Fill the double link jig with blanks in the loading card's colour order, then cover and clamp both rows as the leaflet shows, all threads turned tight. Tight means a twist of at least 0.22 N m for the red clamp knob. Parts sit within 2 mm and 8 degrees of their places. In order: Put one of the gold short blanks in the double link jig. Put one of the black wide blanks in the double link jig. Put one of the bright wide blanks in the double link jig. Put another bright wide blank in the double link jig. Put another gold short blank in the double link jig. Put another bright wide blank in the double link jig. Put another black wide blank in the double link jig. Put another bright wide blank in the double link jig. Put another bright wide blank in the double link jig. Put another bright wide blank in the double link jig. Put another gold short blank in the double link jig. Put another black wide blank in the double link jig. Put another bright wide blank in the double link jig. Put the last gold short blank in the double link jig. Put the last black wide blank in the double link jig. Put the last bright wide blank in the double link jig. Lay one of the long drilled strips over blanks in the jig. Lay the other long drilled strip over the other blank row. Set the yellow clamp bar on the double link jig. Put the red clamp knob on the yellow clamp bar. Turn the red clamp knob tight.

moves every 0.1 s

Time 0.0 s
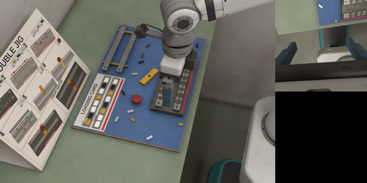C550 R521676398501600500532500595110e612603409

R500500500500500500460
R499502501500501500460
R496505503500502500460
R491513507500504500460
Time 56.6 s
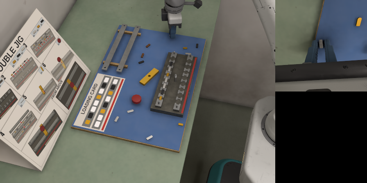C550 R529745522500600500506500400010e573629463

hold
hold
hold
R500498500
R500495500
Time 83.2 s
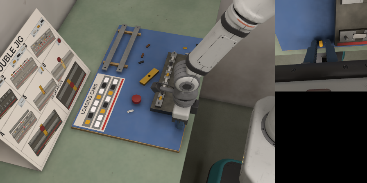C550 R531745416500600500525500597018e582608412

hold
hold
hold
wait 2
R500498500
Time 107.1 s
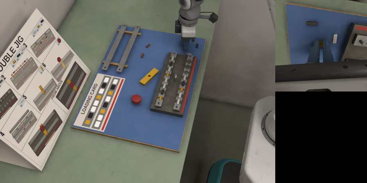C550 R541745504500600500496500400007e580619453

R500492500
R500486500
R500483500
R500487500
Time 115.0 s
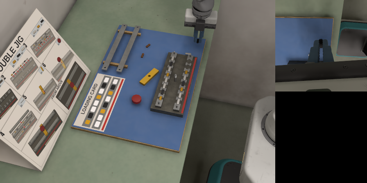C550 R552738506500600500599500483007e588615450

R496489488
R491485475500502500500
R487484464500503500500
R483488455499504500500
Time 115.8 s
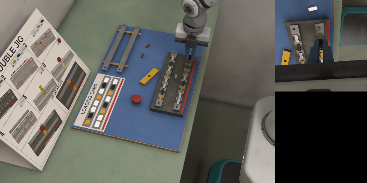C550 R542732478500600500597500475007e590608432

R493512481499502500500
R497513491
R499511497
R500508500
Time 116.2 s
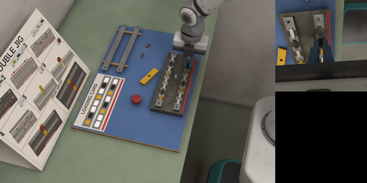C550 R540737473501600499596499473007e587609432

R500505500
R500503500
R500502500
hold
hold
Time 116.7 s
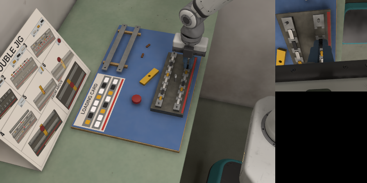C550 R540738473500600499596499474007e586610433

R500501500501500500511
hold
hold
hold
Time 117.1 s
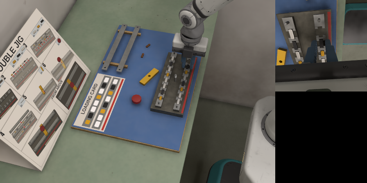C550 R540738473500600500596500473017e586609433

R501500500
R501497500
R500493501500501500500
R500490502500505501500
R500491504500510501500
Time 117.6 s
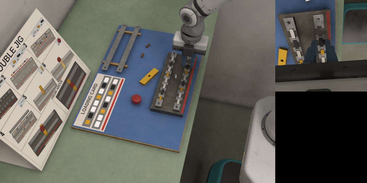C550 R540737473500600500596500472018e588609432

R501492508500518500500
R502493513499524500500
R503493516499528500500
R502494518500529500500
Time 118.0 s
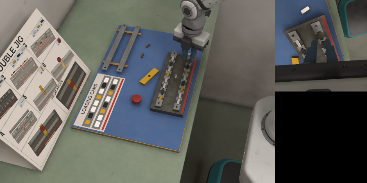C550 R541733477500600500585500447018e589609433

R502495518500528500500
R502496519500528500500
R503498519500528500500
R503500518500528500500
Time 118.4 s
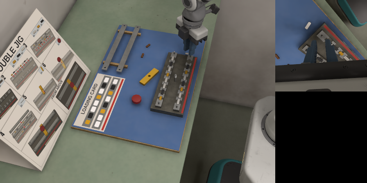C550 R542731486500600500553500415018e589610436

R503502518500528500500
R502504519501528500500
R502508517501528500500
R502511514500527500500
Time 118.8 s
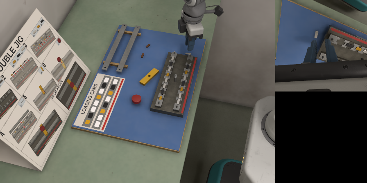C550 R542733493500600500520500402018e587612441

R502513510500522500500
R501514506500515500500
R500509503500508500500
R500504501
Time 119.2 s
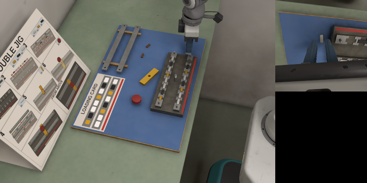C550 R543738496500600500491500400018e585614445

hold
hold
R500504499500502500500
R500508498500504500500
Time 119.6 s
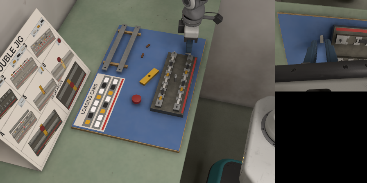C550 R543739496500600500490500401018e584614445

R500510498500504500500
R500510499
R500509500
R500508500
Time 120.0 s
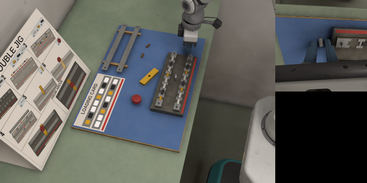C550 R543744496500600500486500401018e583615447

R500506500
hold
R500501500
R500500500500500500482
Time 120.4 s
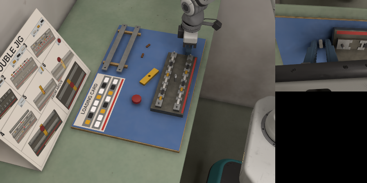C550 R543745496500600500486500401018e582616448

hold
hold
R500500500
hold
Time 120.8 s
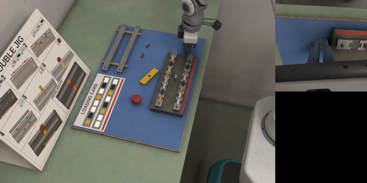C550 R543745496500600500486500401007e582616448

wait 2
R500497500
R500492500
R500486500
R500482500
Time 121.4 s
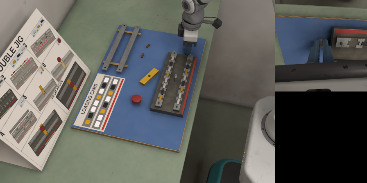C550 R543742496500600500486500401007e583615447

R500487500
hold
hold
R500494499500495500500
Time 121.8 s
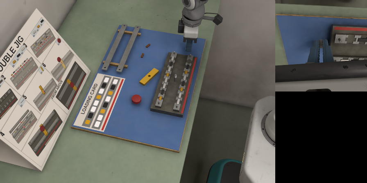C550 R543739496500600500486500401007e584614445

R500488497500489500500
R500484494500481500500
R500484491500475500500
R499486489500471500500
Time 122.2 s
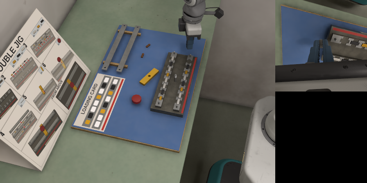C550 R543733494500600500511500401007e587612441

R499489487500471500500
R499493488500471500500
R499496488500471500500
R499498487500470500500
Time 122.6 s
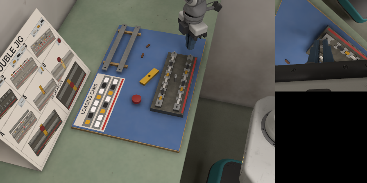C550 R542730489500600500550500414007e589610437

R499500487500471500500
R499501487500471500500
R500503488500471500500
R499505488500471500500
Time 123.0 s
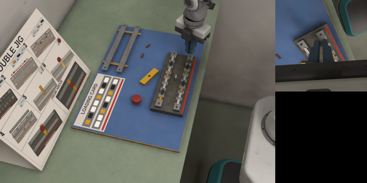C550 R542730483500600500581500442007e590609434

R499508490500472499500
R500510493500477499500
R500512496500484500500
R500512498
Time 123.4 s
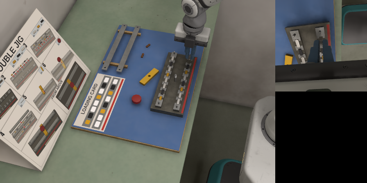C550 R542734480500600500596500472007e589609434

R500511499500498500500
R500508500
R500505500
R500503500
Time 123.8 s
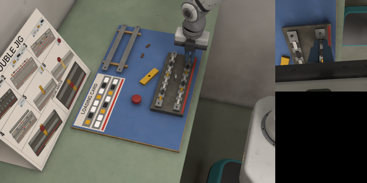C550 R542738480500600500596500473007e587610436

R500502500
hold
hold
R500501500500500500511
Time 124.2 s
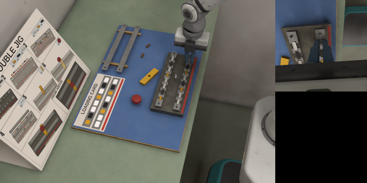C550 R542738480500600500596500473007e586610436

hold
hold
hold
R501500500
R501497500
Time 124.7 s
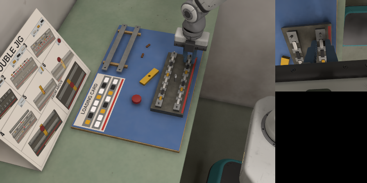C550 R542738480500600500596500473018e586610436

R499493500
R494491500
R487491501500500500516
R474492503
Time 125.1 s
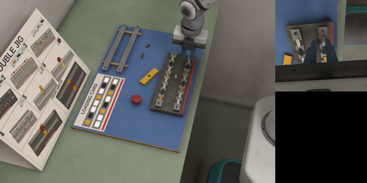C550 R540735480500600500596500473020e587610435

R462493505
R451494505
R446494506
R443495506
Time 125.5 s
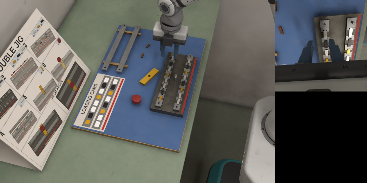C550 R521733482501600500596499473034e577614438

R442496506
R442497506
R443497506
R448499506
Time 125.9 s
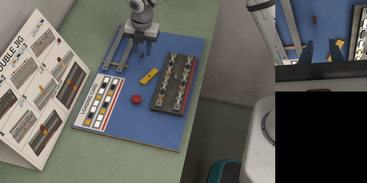C550 R497731484501600500596499473034e563623442

R455500505
R468501503
R481502502
R492501501
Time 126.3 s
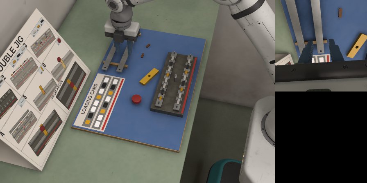C550 R483732486501600500596499473034e554630444

R497500500
hold
hold
R502501507
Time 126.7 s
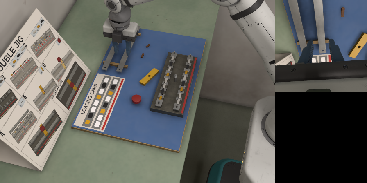C550 R482732486500600500596500473034e554630444

R505502516
R510507531
R512513541
R511517536
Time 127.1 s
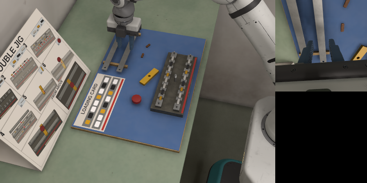C550 R485735497500600500596500473034e554634450

R507518524
R503516510
R501514504
R500510501
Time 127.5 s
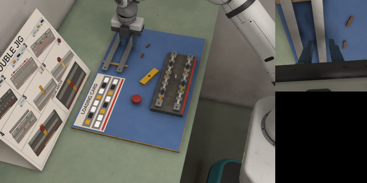C550 R487742503500600500596500473034e552638455

R501506500
hold
R500501499
R500500499500500500466
